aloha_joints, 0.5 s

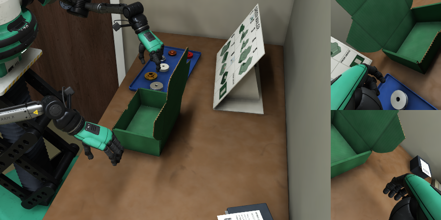R joints 37 77 -48 122 52 -51 36, 454 -267 899, -1 1 -100, 97 24 -1, 56, tips 15 12 125, 21 82 125, 4 82 125, -12 83 121, -27 85 110. L joints 16 51 -15 116 56 -68 -2, 467 234 896, -1 0 -100, -85 53 1, 44, tips 15 -7 121, 15 -88 122, 6 -44 75, -10 -41 66, -22 -39 60. Torso joints 287. Base. Camera 788 -924 1656, -17 75 -64, 98 22 0
[0.274, 0.892, -0.270, 2.018, 0.972, -1.190, -0.031, 0.46, 0.015, -0.007, 0.121, 0.015, -0.088, 0.122, 0.006, -0.044, 0.075, -0.010, -0.041, 0.066, -0.022, -0.039, 0.060, 0.645, 1.344, -0.846, 2.126, 0.912, -0.897, 0.626, 0.58, 0.015, 0.012, 0.125, 0.021, 0.082, 0.125, 0.004, 0.082, 0.125, -0.012, 0.083, 0.121, -0.027, 0.085, 0.110, 0.287, 0.000, 0.000, 0.000]

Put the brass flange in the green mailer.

[0.242, 1.019, -0.177, 1.742, 1.528, -1.248, -0.893, 0.28, 0.016, -0.020, 0.107, 0.017, -0.075, 0.107, 0.006, -0.044, 0.074, -0.010, -0.041, 0.065, -0.021, -0.039, 0.059, 0.645, 1.345, -0.846, 2.127, 0.912, -0.896, 0.626, 0.58, 0.015, 0.012, 0.124, 0.021, 0.083, 0.125, 0.004, 0.082, 0.125, -0.012, 0.082, 0.121, -0.027, 0.085, 0.110, 0.287, 0.000, 0.000, 0.000]
